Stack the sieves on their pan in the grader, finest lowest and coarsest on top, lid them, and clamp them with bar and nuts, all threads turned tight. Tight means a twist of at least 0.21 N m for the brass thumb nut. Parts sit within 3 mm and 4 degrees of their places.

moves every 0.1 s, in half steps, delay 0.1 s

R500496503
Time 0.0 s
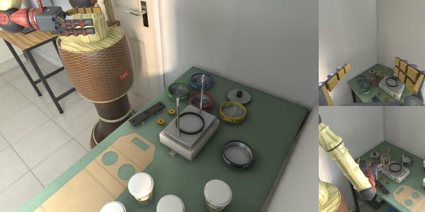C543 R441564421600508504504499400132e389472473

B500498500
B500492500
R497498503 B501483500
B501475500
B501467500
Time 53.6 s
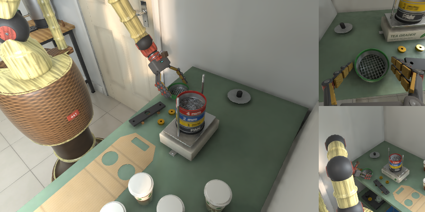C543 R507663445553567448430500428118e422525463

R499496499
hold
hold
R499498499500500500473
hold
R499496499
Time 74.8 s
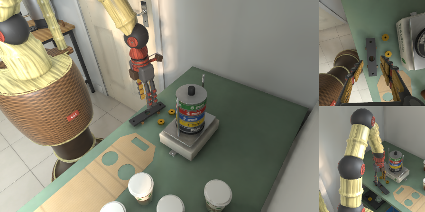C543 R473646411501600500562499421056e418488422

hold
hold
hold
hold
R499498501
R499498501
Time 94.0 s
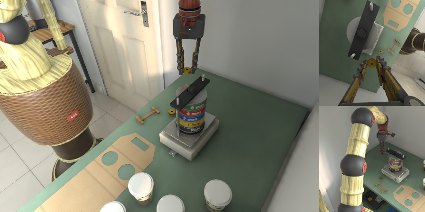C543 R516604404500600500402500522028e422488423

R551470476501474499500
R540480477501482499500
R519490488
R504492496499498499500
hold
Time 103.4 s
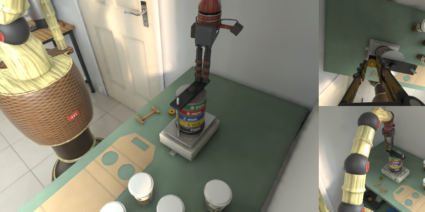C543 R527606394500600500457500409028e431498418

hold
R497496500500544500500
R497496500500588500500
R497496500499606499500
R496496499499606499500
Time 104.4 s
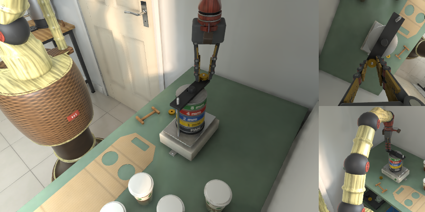C543 R527606394501600500406501534028e431498418

R494496500500606500500
R494496500500606500500
R494496500500606500500
R494496500500608500500
R496496502500608500500
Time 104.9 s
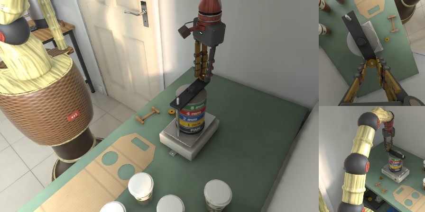C543 R527606394501600500476500597028e430498418

R496496502500606500500
R496496502500606500500
R496496502499608501500
R496496502499608501500
R496496502500606500500
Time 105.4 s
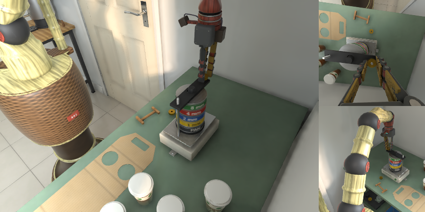C543 R527606394500600500567500574028e431498418

R496496502500606500500
R496496502500608500500
R496496502499608499500
R496496502499606499500
R496496502500606500500
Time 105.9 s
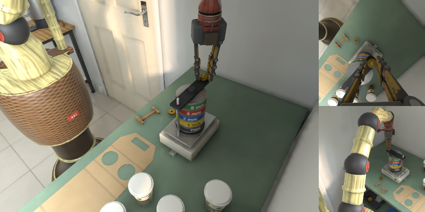C543 R527606394500600500600500495028e431498418

R496496502500608500500
R496496502500608500500
R496496502500606500500
R497496500500606500510
R497496500500608500500
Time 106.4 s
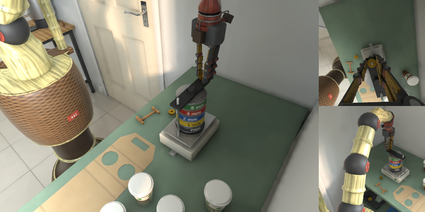C543 R527606394500600500544500410028e431498418

R497496500500600500500
R497496500500564500500
hold
hold
hold
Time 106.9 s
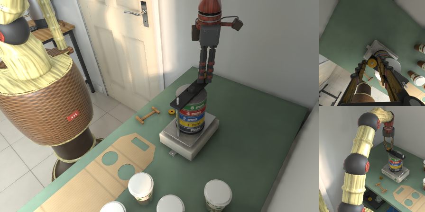C543 R527606394500600500497501400038e431498417

hold
hold
R496496499500454500500
R496496499500408500500
R497496500500388500500
R497496500500386500500
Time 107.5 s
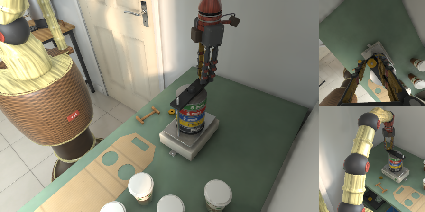C543 R527606394500600500539500408038e431498417

R497496500501384499500
R496496499501386499500
R496496499500386500500
R496496499500386500500
R497496500501386501500
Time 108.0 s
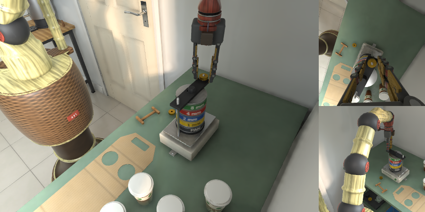C543 R527606394500600500600500498038e431498418

R497496500501386501500
R497496500501386499500
R497496500501386499500
R496494499500386500500
R496496499500386500500
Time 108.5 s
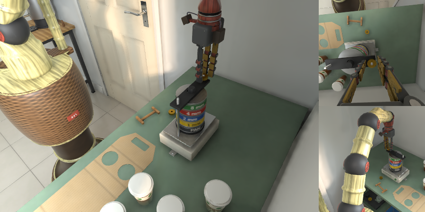C543 R527606394500600500552500585038e430498418

R497496500500386500500
R497496500501386501500
R497496500501384501500
R497498500501384499500
R496496499501386499500
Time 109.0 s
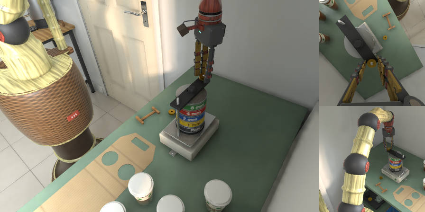C543 R527606394500600500461500592038e431499418

R496496499500386500500
R497496500500386500500
R497498500501386499500
R497496500501386499500
R496496499500386500500
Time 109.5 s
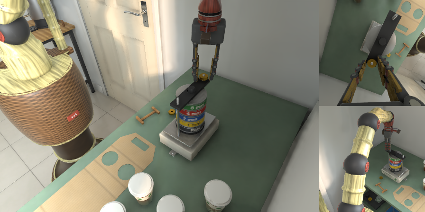C543 R527606394500600500401500513038e431499418

R497494500500386500500
R497496500501386501479
R497496500503386500500
R496498499501394499500
R496496499501432499500
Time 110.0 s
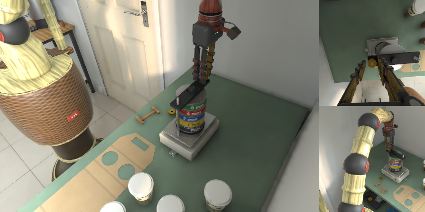C543 R527606394500600500446500416038e431499417

R494496500500474500500
hold
hold
hold
hold
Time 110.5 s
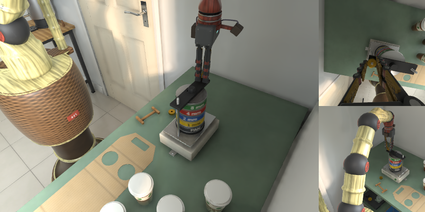C543 R527606394500600500456500410028e431499418

R496496499500546500500
R496496499500594500500
R496496499499614499500
R496496499497614500500
R496496499499614501500
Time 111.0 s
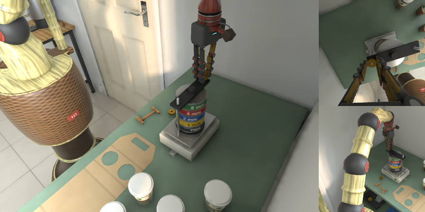C543 R527606394501600500407501464028e430498418

R496496499500614500500
R496496499500614500500
R496496499499614501500
R496496499499614501500
R494496500500614500500
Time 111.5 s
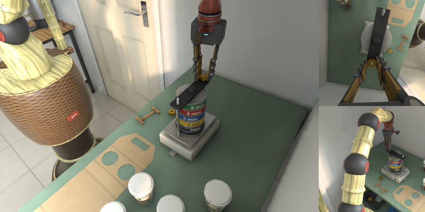C543 R527606394500600500422500562028e430499418

R494496500500616500500
R494496500500616500500
R494496500499614501500
R494496500499614501500
R496496502500614500500
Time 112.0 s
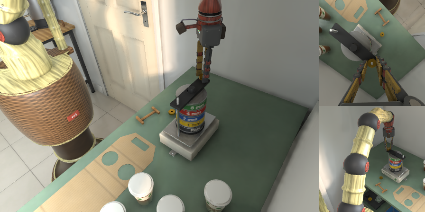C543 R527606394500600500515500599028e430499418

R496496502500614500500
R496496502500614500500
R496496502500614500500
R496496502499616501500
R496496502499616501500
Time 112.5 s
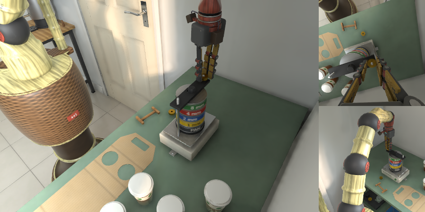C543 R527606394500600500589499546028e430499417

R497496500497614500500
R497496500499614499500
R497496500500614500500
R497496500500614500500
R497496500499614499500
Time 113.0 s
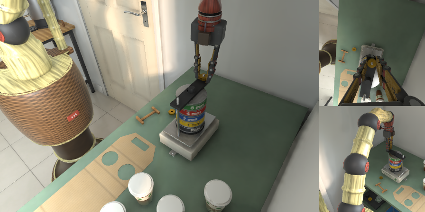C543 R527606394500600500578500438028e431499417

R497496500499614499510
R497496500499616499500
R497496500500608500500
R497496500500568500500
hold
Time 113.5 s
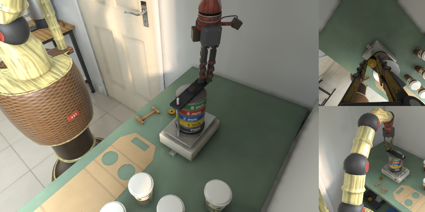C543 R527606394500600501498501400035e431499417

R496496499
R496496499500500500500
hold
hold
R497496500500454500500
R497496500500406500500
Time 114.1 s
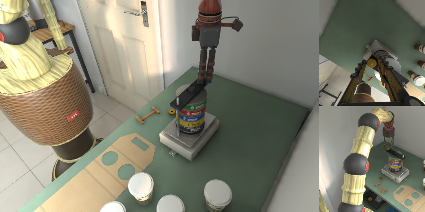C543 R527606394500600500499500400038e431499417

R497496500500386500500
R496496499501386499500
R496496499501386499500
R496496499501386499500
R497496500500386500500
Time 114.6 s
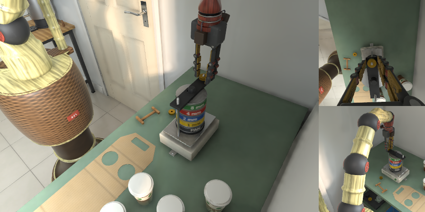C543 R527606394501600500585500448038e430499418

R497496500500386500500
R497496500501386501500
R497496500501386501500
R497496500501384499500
R497496500501384499500
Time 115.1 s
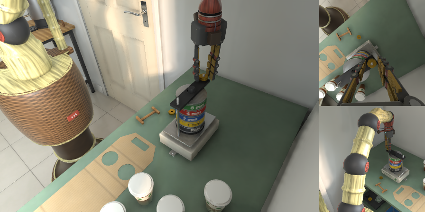C543 R527606394500600500592500538038e431499418

R496496499500386500500
R496496499500386500500
R497496500500386500500
R497496500500386500500
R497496500501386501500
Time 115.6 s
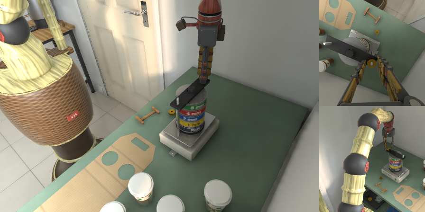C543 R527606394500600500513500599038e431499418

R496496499503386500500
R496496499501386499500
R496496499501386499500
R497496500500386500500
R497496500500386500500
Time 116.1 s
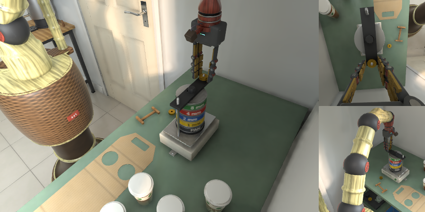C543 R527606394500600500415500552038e431499417

R497496500501386499500
R497496500501386499500
R496496499500386500500
R497496500500384500479
R497496500501384499500
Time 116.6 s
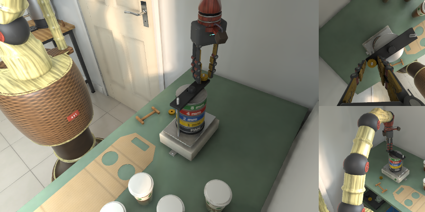C543 R527606394500600500408500462038e431499418

R497496500501394499500
R496496499500434500500
R496496499500474500500
hold
hold
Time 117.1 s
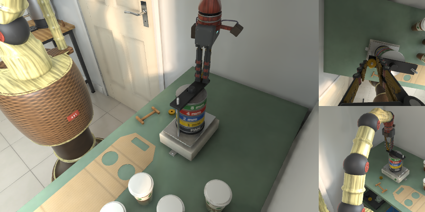C543 R527606394500600500456500410029e430499418

hold
hold
R497496500500548500500
R497496500500594500500
R497496500500612500500
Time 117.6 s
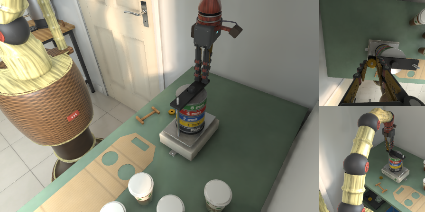C543 R527606394500600500429500429028e430499418

R497496500500614500500
R497496500499614501500
R497496500499614501500
R497496500499614501500
R497496500500616500500
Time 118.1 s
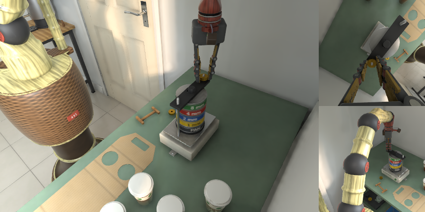C543 R527606394500600500401500515028e431499418

R497496500500616500500
R497496500500614500500
R497496500499614499500
R497496500497614500500
R497496500499614501500
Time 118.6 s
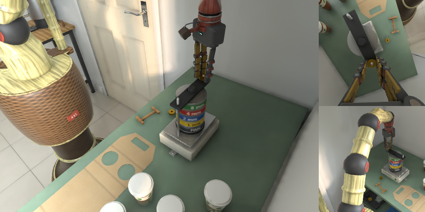C543 R527606394500600500473500596028e431499418

R497496500500614500500
R497496500499614499500
R497496500499616499500
R497496500499616499500
R497496500499614499500
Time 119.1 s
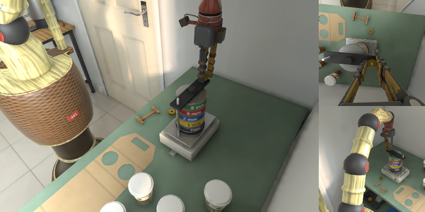C543 R527606394500600500570500571028e431499417

R497496500499614499500
R497496500500614500500
R497496500500614500500
R497496500499614501500
R497496500499616501500
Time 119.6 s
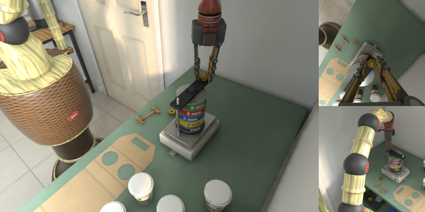C543 R527606394500600500597500475028e431499417

R497496500497616500500
R497496500499614499500
R497496500499614499510
R497496500499614499500
R497496500499608499500
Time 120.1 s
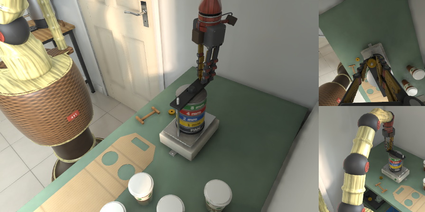C543 R527606394500600500537500407028e431500418

R497496500499568499500
R496496499500526500500
hold
hold
hold
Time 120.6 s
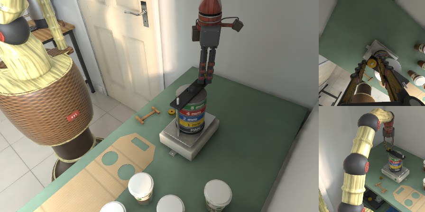C543 R527606394500600500496500400038e431500417

hold
R496496502500458500500
R497496500500414500500
R497496500500396500500
R496498499501396499500
R496496499501396499500
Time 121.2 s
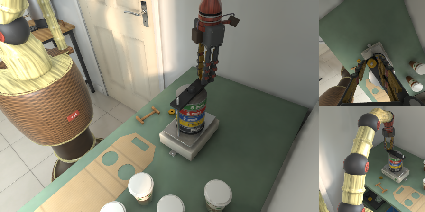C543 R527606394500600500544500410038e431500418

R496496499501396499500
R497496500500396500500
R497498500500396500500
R497496500500396500500
R496496499501398501500
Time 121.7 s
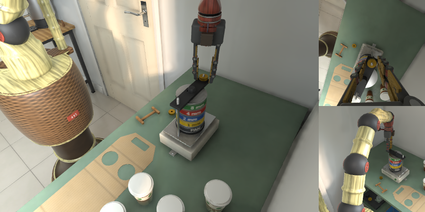C543 R527607394501600500599499484038e431499418

R496496499501398501500
R497496500501396499500
R497496500501396499500
R496496499500396500500
R496496499500396500500
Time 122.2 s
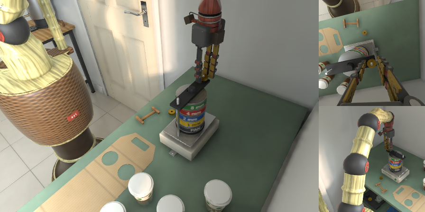C543 R527607394500600500564500577038e431499418

R497496500500396500500
R497496500500396500500
R497496500500396500500
R497496500503396500500
R497492500503404500500
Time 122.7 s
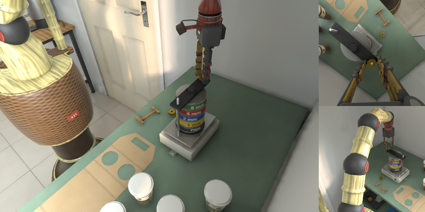C543 R527607394500600500483500599038e431499418

R496476499500438500500
R493460502499476499522
R479454508500492500500
R463460518500490500500
R445474529500486500500
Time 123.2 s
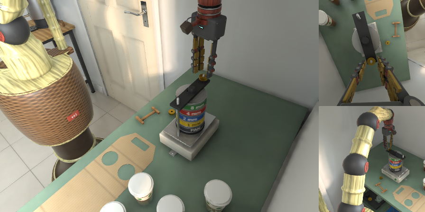C543 R525600395500600500439500579039e426494419

R430492537500482500500
R427522542500478500500
R436548542501474501500
R448574534501470501500
R462588525501470501500
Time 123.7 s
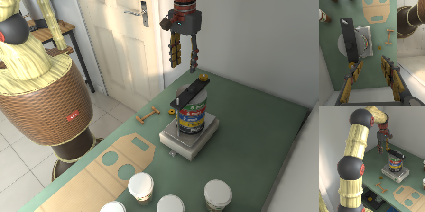C543 R510603404501600500426501567060e417487423

R467596519501470501500
R472596513500468500500
R475596510500470500500
R478596510500472500500
R479590508501476499500
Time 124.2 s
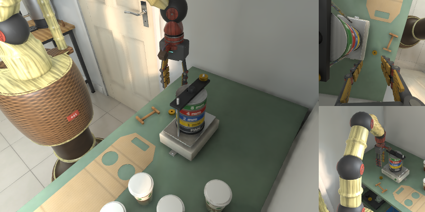C543 R502631409500600500409500542060e423496424

R482580505501480499500
R486562504501486499500
R490546502499490499500
R494522500
hold
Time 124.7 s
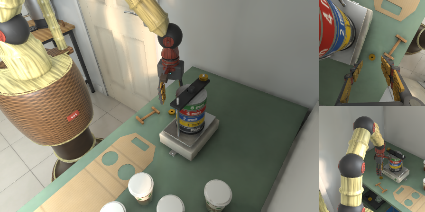C543 R499650411500600500404500528060e429503423

R497496500
hold
hold
hold
R500496500
hold
